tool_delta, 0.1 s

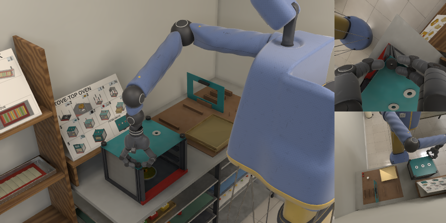R -153 1216 1464, 0 100 0, -98 0 19, 27, tips 0 -25 158, 15 24 160, -15 24 160. Base. Camera 1440, -1 54 84, 100 2 0

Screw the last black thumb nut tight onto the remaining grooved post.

R499500498500500470501t500500500i500500500m500500500
